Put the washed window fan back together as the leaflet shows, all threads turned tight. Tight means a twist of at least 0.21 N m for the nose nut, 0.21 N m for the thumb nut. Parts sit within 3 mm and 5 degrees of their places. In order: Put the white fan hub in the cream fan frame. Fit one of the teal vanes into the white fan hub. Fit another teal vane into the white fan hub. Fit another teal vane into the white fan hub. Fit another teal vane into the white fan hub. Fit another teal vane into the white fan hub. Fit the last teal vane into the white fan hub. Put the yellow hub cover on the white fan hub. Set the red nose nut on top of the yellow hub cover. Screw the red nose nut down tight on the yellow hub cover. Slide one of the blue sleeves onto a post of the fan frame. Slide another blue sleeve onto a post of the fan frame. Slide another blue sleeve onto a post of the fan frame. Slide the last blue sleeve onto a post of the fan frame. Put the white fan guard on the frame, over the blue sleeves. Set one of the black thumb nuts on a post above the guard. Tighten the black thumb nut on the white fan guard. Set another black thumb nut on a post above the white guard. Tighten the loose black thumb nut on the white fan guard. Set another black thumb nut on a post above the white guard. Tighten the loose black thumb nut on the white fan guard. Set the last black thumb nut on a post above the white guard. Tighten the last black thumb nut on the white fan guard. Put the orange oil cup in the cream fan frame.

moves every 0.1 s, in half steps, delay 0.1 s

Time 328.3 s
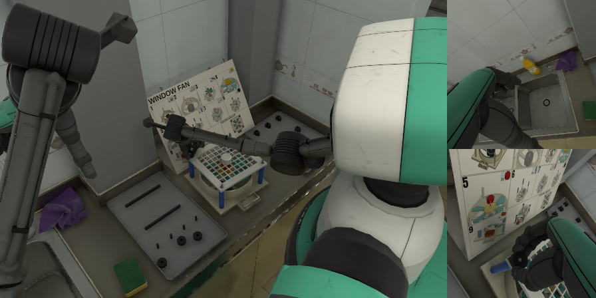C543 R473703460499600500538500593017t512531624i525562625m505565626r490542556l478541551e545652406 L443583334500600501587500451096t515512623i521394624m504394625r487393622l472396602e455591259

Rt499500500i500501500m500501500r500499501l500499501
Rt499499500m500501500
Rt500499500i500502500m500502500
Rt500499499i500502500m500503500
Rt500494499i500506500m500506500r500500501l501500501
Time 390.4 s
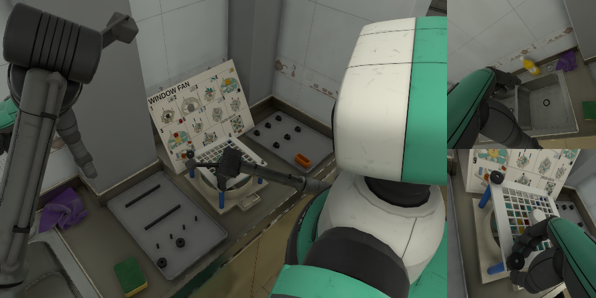C543 R501703425500600500499500600024t512525625i525564626m505565625r490543556l478542551e585671389 L444582334500600501587500451096t515512623i521394624m504394625r487393622l472396602e455591259

Rt503497500i499506500m501504500l501497504
Rt502500500r500499506l501499505
Ri499500500
Rr500500504l500500502
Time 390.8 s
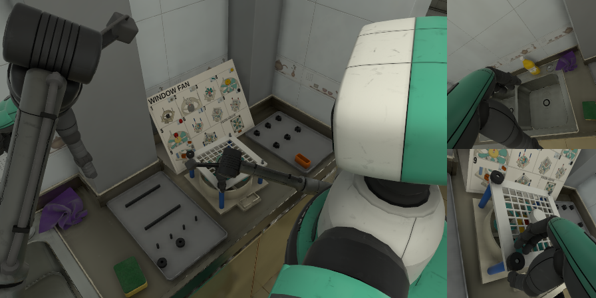C543 R501703425500600500499500600034t514522624i524571625m506571625r490541562l479539556e585671389 L443583334500600501587500451096t515512623i521394624m504394625r487393622l472396602e455591259

Rl500500502
Rr500500502
Rl500500502
R500494500r500500502
R500472500
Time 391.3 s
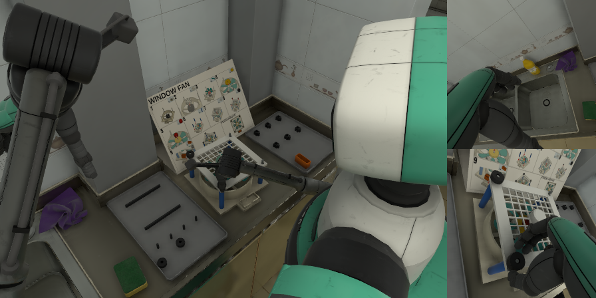C543 R500703425500600500499500600033t515522624i523571625m506571625r490541565l478539559e585671389 L443583334500600501587500451096t515512623i521394624m504394625r487393622l472396602e455591259

R494452508t500499500i500502500m500501500
R472450533500492500500
R448460562500484500500
R436470578502482499500
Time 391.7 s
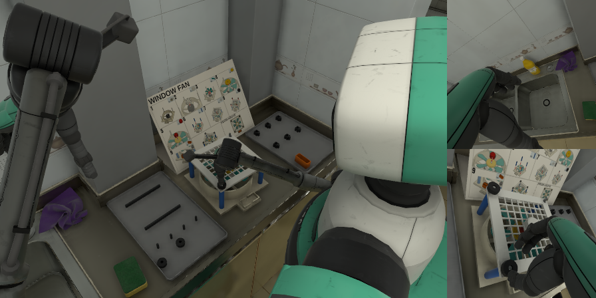C543 R498695428499600500496500600035t514522624i523572625m506572625r490541566l478539559e581670391 L444582334500600501587500451096t515512623i521394624m504394625r487393622l472396602e455591259

R432480581502482499500e446476550
R432494581501482502500e449472547
R433506583501482502500
R434518580501482502500
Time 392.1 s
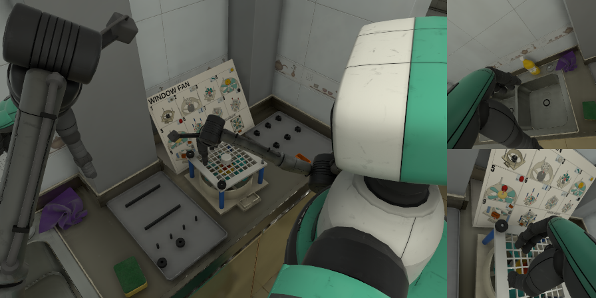C543 R484691445500600500483500599035t514522624i523573625m506572625r490541566l478539559e569665401 L443583334500600501587500451096t515512623i521394624m504394625r487393622l472396602e455591259

R440526572501484502500
R463530543501490502500
R488528514
hold
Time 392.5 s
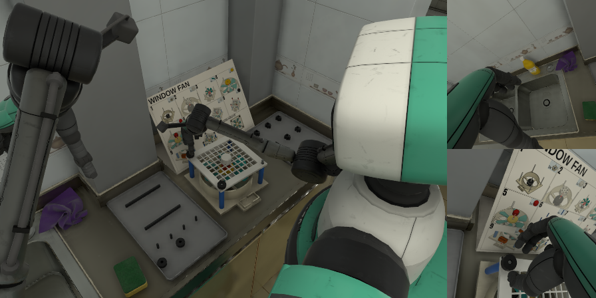C543 R472696459500600499473501596035t514521624i523573625m506572625r490541566l478539559e560660406 L443583334500600501587500451096t515512623i521394624m504394625r487393622l472396602e455591259

hold
R502500499
R500502500
R500504500t501502500i500498500m500498500
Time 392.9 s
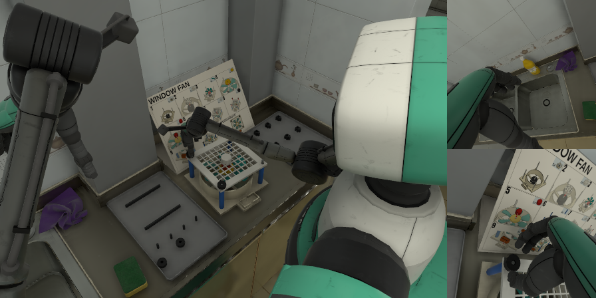C543 R473697459499600500473500596035t514521624i523573625m506572625r490541566l478539559e560660406 L444582334500600501587500451096t515512623i521394624m504394625r487393622l472396602e455591259

R502512501502500499500t501503500i500499500m500499500r500500499
R507520502t501511499i500496500m500495499r500500497l501500498
R507524502t500501500i500501500m500499500r500499500l501500500
R502524501t500507499i500496500m500496499r500500499l501500499
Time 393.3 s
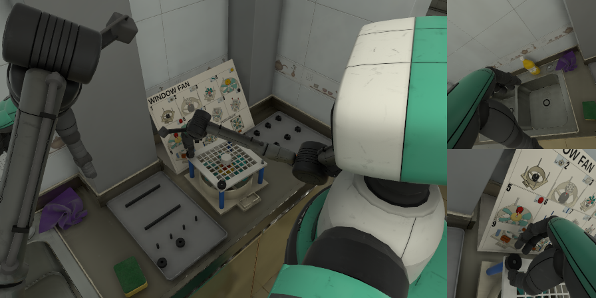C543 R473701460500600501473499596026t515528624i523570625m506569625r490541565l479539558e561661405 L443583334500600501587500451096t515512623i521394624m504394625r487393622l472396602e455591259

Rt500495501i500500501m500502501r500500501l500500501
Rt500495501l500500501
R500500500t500496501i501500500m500501501
Rt500499500i500493499m500495500
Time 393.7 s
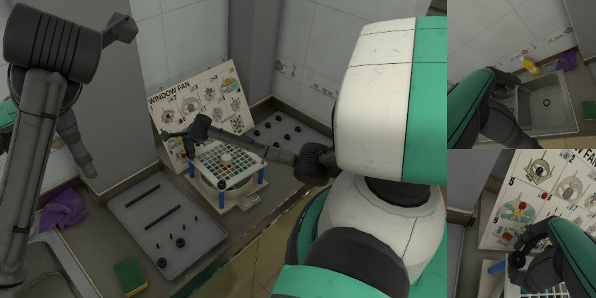C543 R474703460500600501473499596031t515524624i524570626m506570625r490540566l479539559e561661405 L443583334500600501587500451096t515512623i521394624m504394625r487393622l472396602e455591259

Rt500501500
Ri500495500m500495500
Ri500501500m500495500
Rm500495500
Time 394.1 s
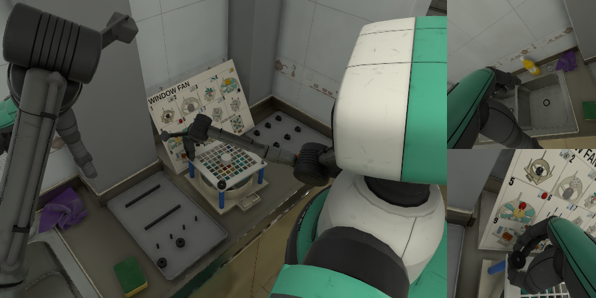C543 R474703460500600501473499596025t515524625i524566626m506564626r490540566l479539559e561661405 L443583334500600501587500451096t515512623i521394624m504394625r487393622l472396602e455591259

Rt500504499i499497499m500498499
Rt501515497i499491498m500494497r500500498l500500498
Rt502525492i498486496m499489494r500500497
Rt503530489i498483495m499485493l501500497
Rr500500497
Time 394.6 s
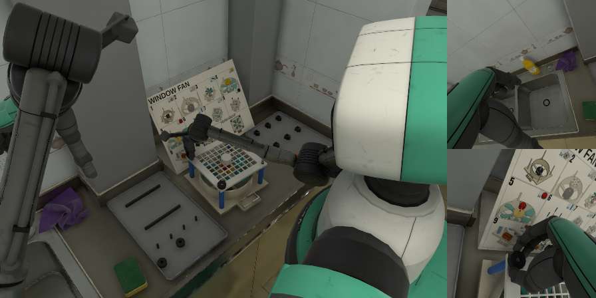C543 R474703460500600501473499596019t515529624i524564625m506563625r490540564l479539558e561661405 L443583334500600501587500451096t515512623i521394624m504394625r487393622l472396602e455591259

R499498498500510500500t504529489i497482494m499485493r500500497l501501498
R499498498500526500500l500500498
R499500498500538500500r500500497l500500498
R500500500500540500500
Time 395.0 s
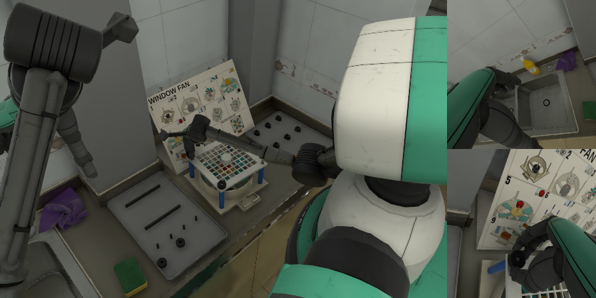C543 R474703460500600501485499599018t513529624i524563625m505561624r491540561l479540555e557661403 L444582334500600501587500451096t515512623i521394624m504394625r487393622l472396602e455591259

R500500500498538499500t507529488m501487494r499501497l500501498
R500500500498536499500
R499500498500536500500e469484501
R499500498500534500500t512529489r500501498l500501498e474480510
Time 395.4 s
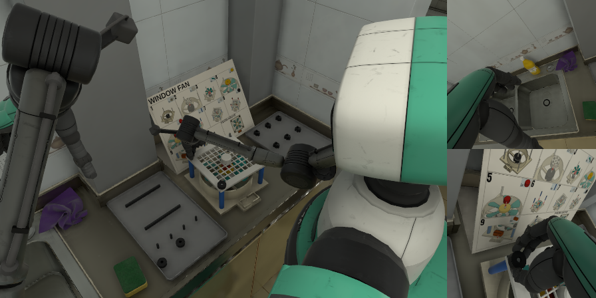C543 R473703460500600500512500599017t509530623i524562625m506562625r490541558l479541553e550658402 L443583334500600501587500451096t515512623i521394624m504394625r487393622l472396602e455591259

R502500499500534500500
R502500499499534498500t516528489m499485493r500501499
R499500498499526498500
R499500498t518529488r500502500
